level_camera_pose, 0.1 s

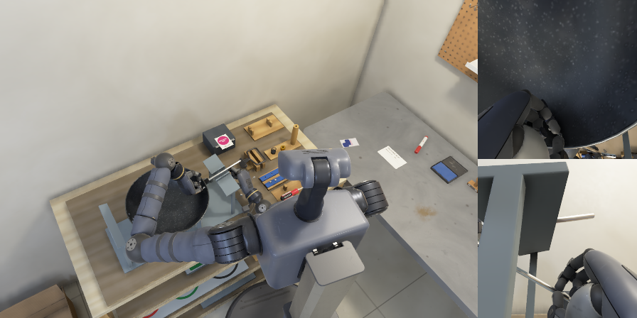R -35 1368 998, -83 30 48, 5 -81 59, 0, tips 18 40 105, 19 55 107, 7 45 63, -11 43 56, -22 42 51. L -125 1299 910, 69 49 53, 7 -77 63, 0, tips 18 -35 106, 19 -54 108, 6 -44 68, -10 -40 60, -21 -40 55. Base. Camera 1478, 1 78 62, 100 -2 0
R491842500417530548505419559000t500500500i500500500m500500500r500500500l500500500 L469825477569549553507423563000t500500500i500500500m500500500r500500500l500500500 B500500500

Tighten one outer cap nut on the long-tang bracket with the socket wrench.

R491842500417530548505420559000t504525482i508470468r501499500 L469825478570549552507423563000t501494497i501506497m500500498r500499498l500500499
